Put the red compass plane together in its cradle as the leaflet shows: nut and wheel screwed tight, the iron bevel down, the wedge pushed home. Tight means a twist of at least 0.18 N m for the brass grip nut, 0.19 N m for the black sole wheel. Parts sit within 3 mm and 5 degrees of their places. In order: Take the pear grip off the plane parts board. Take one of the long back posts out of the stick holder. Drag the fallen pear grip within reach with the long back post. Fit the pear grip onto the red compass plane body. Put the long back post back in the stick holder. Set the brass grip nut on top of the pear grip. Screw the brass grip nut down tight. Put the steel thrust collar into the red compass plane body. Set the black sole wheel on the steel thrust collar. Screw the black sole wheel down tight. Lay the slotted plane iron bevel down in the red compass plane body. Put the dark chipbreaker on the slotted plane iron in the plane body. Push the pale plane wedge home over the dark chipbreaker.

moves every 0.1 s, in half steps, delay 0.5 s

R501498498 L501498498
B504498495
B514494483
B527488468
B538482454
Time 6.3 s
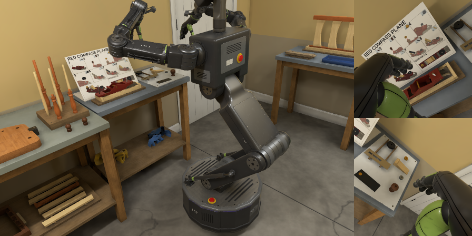C528 R513596693500600500430501571096t515488623i521606624m504606625r487607622l472604602e595575706 L436584642500600501569501428096t515512623i521394624m504394625r487393622l472396602e430569558

B545478445
B548477441
B546477443
B541480449
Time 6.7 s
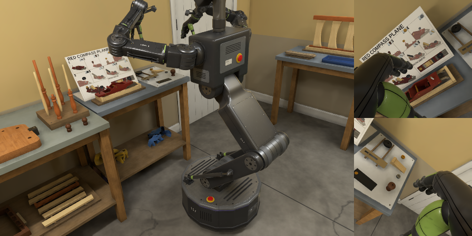C528 R515595697500600500433500574096t515488623i521606624m504606625r487607622l472604602e597575708 L437584648500600502567501426096t515512623i521394624m504394625r487393622l472396602e428569564

B531485461
B519491475
hold
hold
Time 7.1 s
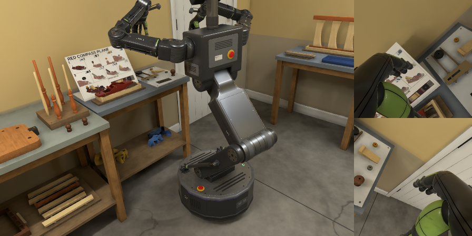C528 R528597725501600499446501584096t515488623i521606624m504606625r487607622l472604602e610575719 L443585690501600500553500415096t515512623i521394624m504394625r487393622l472396602e421569603

hold
hold
hold
hold
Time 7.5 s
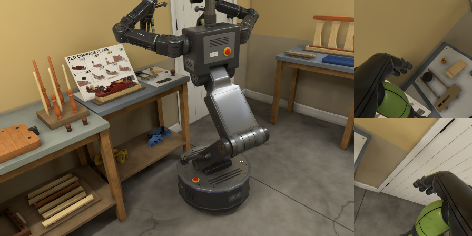C528 R540597739500600499455501589096t515488623i521606624m504606625r487607622l472604602e622575726 L451585714500600500544500410096t515512623i521394624m504394625r487393622l472396602e420569634

hold
hold
hold
hold
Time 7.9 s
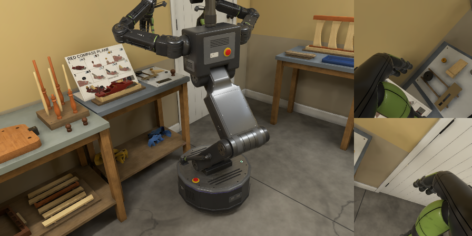C528 R539596737500600500455500589096t515488623i521606624m504606625r487607622l472604602e622575726 L450584711500600501545501411096t515512623i521394624m504394625r487393622l472396602e420569634

hold
Lr500504501
Li501500500m501500500r500524499l501512505
Li502500500m502500500r501558481l504543504
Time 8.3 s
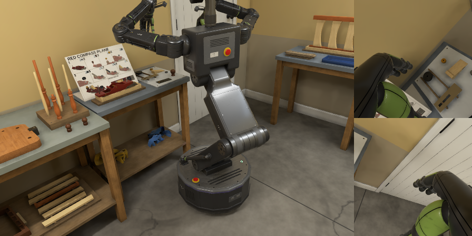C528 R539596738500600499454501589096t515488623i521606624m504606625r487607622l472604602e622575726 L450584712500600501545500411096t515512623i521394624m504394625r487393622l472396602e420569634

Lr502561455l507563481
Li502500500r503540449l506551455
Ll503524457
Ll500502476
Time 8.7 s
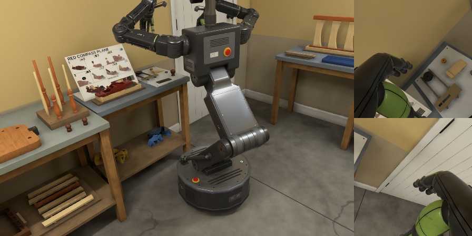C528 R539596738500600499455501589096t515488623i521606624m504606625r487607622l472604602e622575726 L450584712500600501545501411096t515512623i521394624m504394625r488395622l472396602e420569634

Ll500500494
L503502500t500492501i500511501m500508500r500500496l501500496
L510516503500498500500t500488501i500515501m500512500
L520532507500496500500t500487501i500514500m500512500
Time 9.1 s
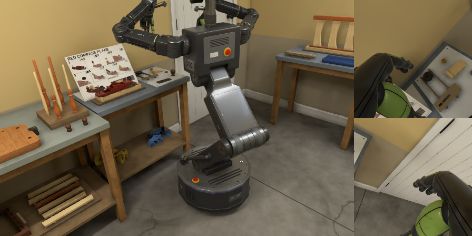C528 R539596738500600499454501589096t515488623i521606624m504606625r487607622l472604602e622575726 L450584712500600501545501411096t515512623i524395624m506394625r490460572l479462568e420569634

L528550513500492500500t500488500i500511500m500512500
L536566518500490500500t500488500i500505500m500512500
L545582523500488500500t500494500i500505500m500505500
L550592526500486500500t500495500i500503500m500505500
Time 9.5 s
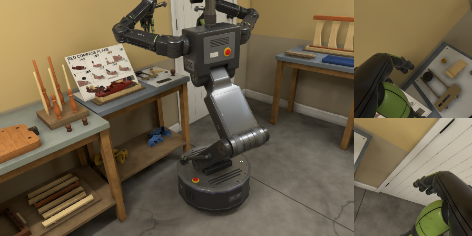C528 R539596738500600499454501589096t515488623i521606624m504606625r487607622l472604602e622575726 L451585712500600501545501411094t515508624i524401626m506398625r490460568l479462561e420569634

L553596526500486500500t500497500m500501500e522532548
L553598526502486501500t500499500
L553596526502486501500t500497500i500502500m500502500
L551596524500488500500t499500500i500501500
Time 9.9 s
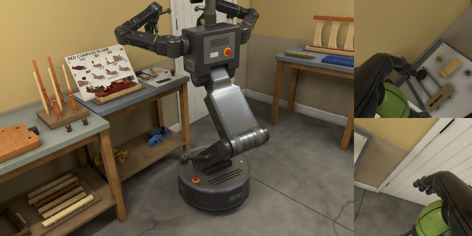C528 R539596738500600499455501589096t515488623i521606624m504606625r487607622l472604602e622575726 L457598716500600500550500414064t515493624i524414625m506413625r490460566l479461560e421573639

L549596525500488500500t499500500i500499500
L545594523500488500500t500501500i500499500
L537582517502492501500e537542534
L526566511502496501500e525532520
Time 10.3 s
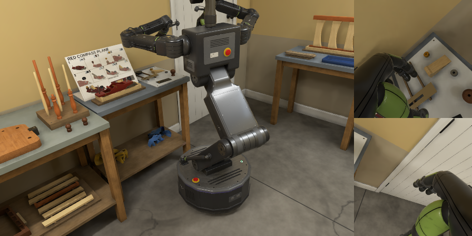C528 R539596738500600499454501589096t515488623i521606624m504606625r487607622l472604602e622575726 L469619722500600500559500420059t515490624i524417625m506415625r490460566l479461560e426581650

L517552507e516526512
L510540503e513520509
L504520501
L501512498
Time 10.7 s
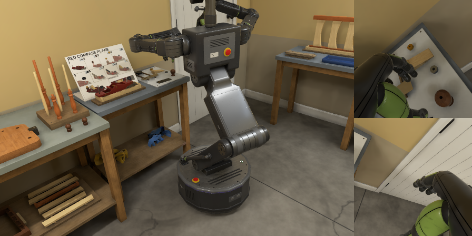C528 R539596738500600499454501589096t515488623i521606624m504606625r487607622l472604602e622575726 L479641728500600499566499425058t515489624i524417625m506417625r490460566l479461560e434592661

hold
hold
hold
hold
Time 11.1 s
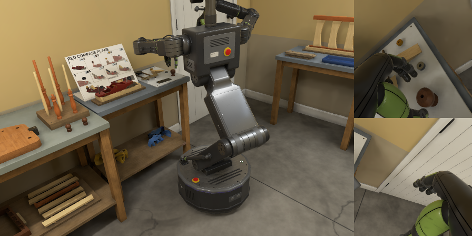C528 R539596738500600499455501589096t515488623i521606624m504606625r487607622l472604602e622575726 L483651730499600500567500426058t515490624i524417625m506417625r490460566l479461560e439598664

L500498497
L499496494
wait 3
L498504499t500499500i500501500
L498510499t500493500i500503500m500503500r500499499l500499499
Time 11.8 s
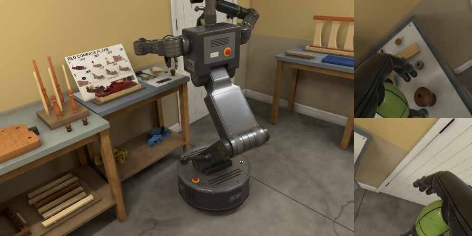C528 R539596738500600499454501589096t515488623i521606624m504606625r487607622l472604602e622575726 L483653730500600500567500426058t515490624i524417625m506417625r490460566l479461560e439599664

L498520496t500497500r500499500
L498524496t500493500i500503500m500504500r500500499l500500499
L498522496500498500500t500501500i500501500m501501500r500500501l500500501
L498516496
L498510496
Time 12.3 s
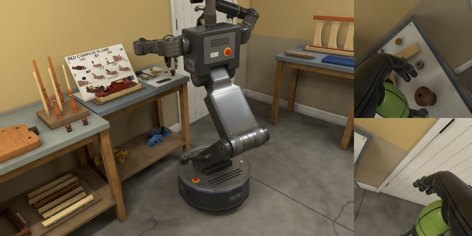C528 R539596738500600499454501589096t515488623i521606624m504606625r487607622l472604602e622575726 L483653730500600500567500426058t515490624i524417625m506417625r490460566l479461560e439599664

L498506499
hold
L500498497
hold
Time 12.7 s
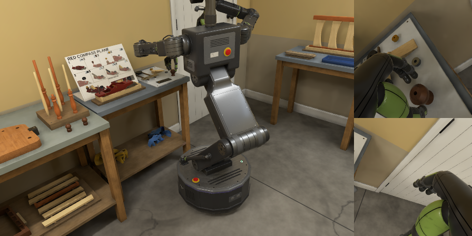C528 R539596738500600499455501589096t515488623i521606624m504606625r487607622l472604602e622575726 L483658729500600500567500426049t515484624i524420625m506421625r490460565l479461559e439602664

hold
Lt500494500i500506500m500506500
Lt500488500i500512500m500512500
Li500512500m500512500
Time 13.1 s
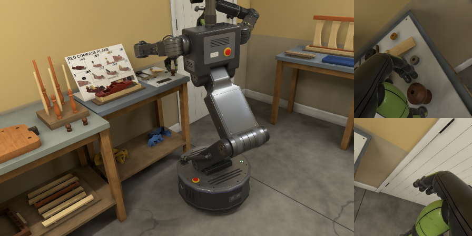C528 R539596738500600499455501589096t515488623i521606624m504606625r487607622l472604602e622575726 L482660729500600500568500426051t515486624i524420625m507420625r490460566l479461560e439603663

Lt500489500i500511500
Lt500501500i500501500m500501500
Lt501490498i499504499m499505498r500500498l500500498
Lt502479494i498509497m499510496r500500497
Lt503471491i498513496m499513495l501500497
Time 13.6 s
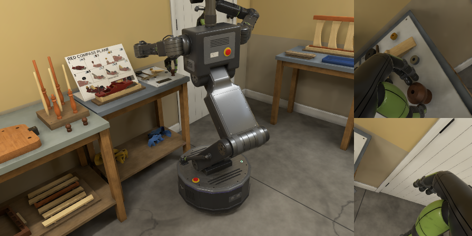C528 R539596738500600499455501589096t515488623i521606624m504606625r487607622l472604602e622575726 L482659729500600500568500426036t515479624i524428626m507428626r490460566l479461560e439603663

Lr500500497l501500497
Lt502472491i498516496m500515495r500500497
Ll500500498
Lr500500497l500500498
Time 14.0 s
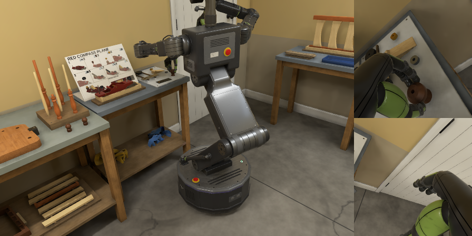C528 R539596738500600499455501589096t515488623i521606624m504606625r487607622l472604602e622575726 L482659729500600500568500426032t515478625i524431626m506431626r490460565l479461559e439603663

Ll500500498
L500496497t502473491i499514496m499514495r500500497l500499498
L500484497
L500470497t501474492m500513495r499499498l500499498
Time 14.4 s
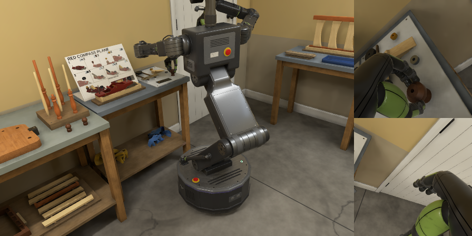C528 R539596738500600499454501589096t515488623i521606624m504606625r487607622l472604602e622575726 L482660729500600500568500426030t515476624i523431625m506431625r491460562l479460556e439603663

L495450494t501475492i498513496
L485432487500498500500l500499498e483460493
L463418469500496500500t502476493r500499499
L440414450500494500500i498512497m499512496
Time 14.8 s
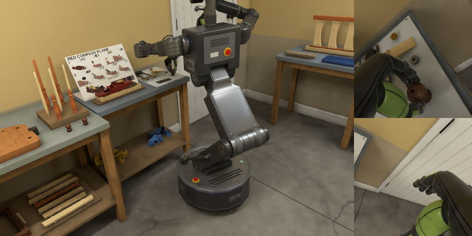C528 R539596738500600499454501589096t515488623i521606624m504606625r487607622l472604602e622575726 L482659729500600500568500426030t515476624i524431626m506432625r491460559l479460553e439603663

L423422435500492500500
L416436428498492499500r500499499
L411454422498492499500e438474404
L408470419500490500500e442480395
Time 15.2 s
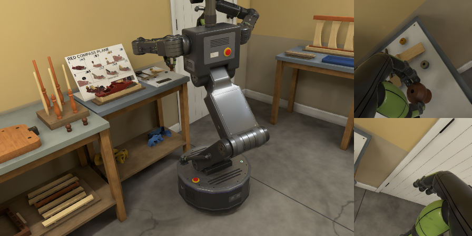C528 R539596738500600499455501589096t515488623i521606624m504606625r487607622l472604602e622575726 L480647727500600500568500427030t514477624i524432625m507432625r490459557l478459552e437597663

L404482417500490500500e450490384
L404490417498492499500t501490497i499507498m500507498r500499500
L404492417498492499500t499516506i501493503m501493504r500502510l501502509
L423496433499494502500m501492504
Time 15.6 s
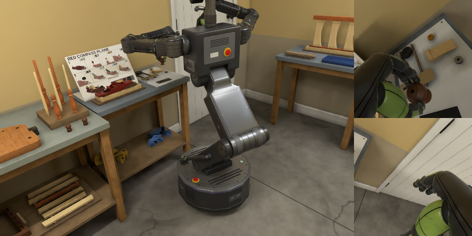C528 R539596738500600499454501589096t515488623i521606624m504606625r487607622l472604602e622575726 L464632713500600500572500431030t515476624i524432626m506431626r490458556l478458551e425590649

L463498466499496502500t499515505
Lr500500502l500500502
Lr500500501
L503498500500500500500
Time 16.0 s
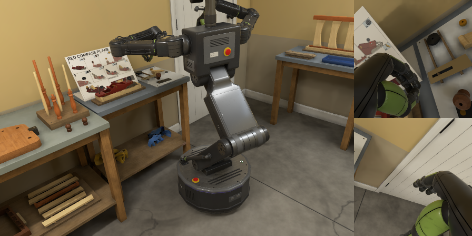C528 R539596738500600499455501589096t515488623i521606624m504606625r487607622l472604602e622575726 L440628693501600501577500437000t516456619i522443623m506444622r490458558l479459552e413587616

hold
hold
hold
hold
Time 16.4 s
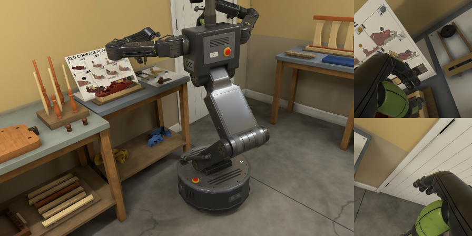C528 R539596738500600499455501589096t515488623i521606624m504606625r487607622l472604602e622575726 L435628689500600500578500438019t515470624i523436626m507436625r490460566l479461560e412587610

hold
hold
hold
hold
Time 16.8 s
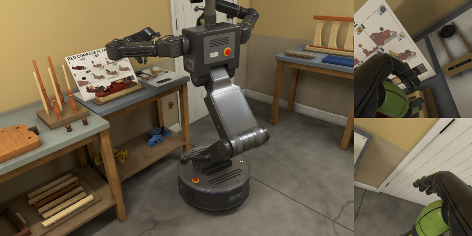C528 R539596738500600499454501589096t515488623i521606624m504606625r487607622l472604602e622575726 L435628689500600500578500438020t515471624i523436626m507436625r490460566l479461560e412587610

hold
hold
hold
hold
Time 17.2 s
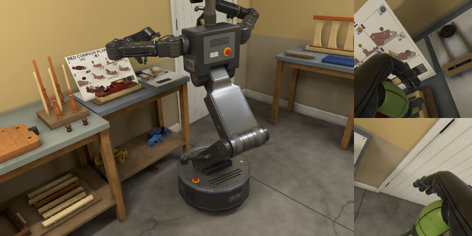C528 R539596738500600499455501589096t515488623i521606624m504606625r487607622l472604602e622575726 L435628689500600500578500438020t515471624i523436626m507436625r490460566l479461560e412587610

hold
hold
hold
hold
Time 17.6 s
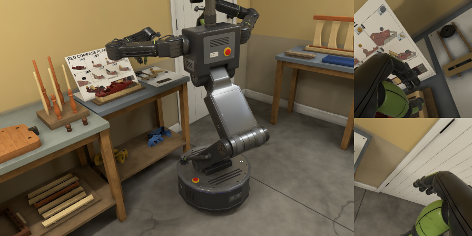C528 R539596738500600499455501589096t515488623i521606624m504606625r487607622l472604602e622575726 L435628689500600500578500438020t515471624i523436626m507436625r490460566l479461560e412587610

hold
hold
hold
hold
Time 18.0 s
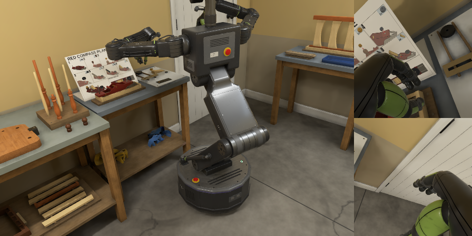C528 R539596738500600499455501589096t515488623i521606624m504606625r487607622l472604602e622575726 L435628689500600500578500438020t515471624i523436626m507436625r490460566l479461560e412587610

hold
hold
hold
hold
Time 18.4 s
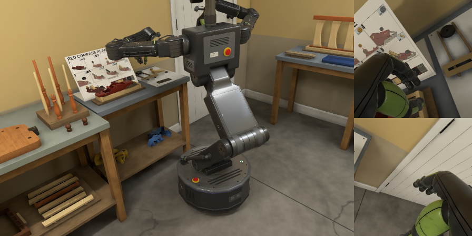C528 R539596738500600499455501589096t515488623i521606624m504606625r487607622l472604602e622575726 L435628689500600500578500438020t515471624i523436626m507436625r490460566l479461560e412587610

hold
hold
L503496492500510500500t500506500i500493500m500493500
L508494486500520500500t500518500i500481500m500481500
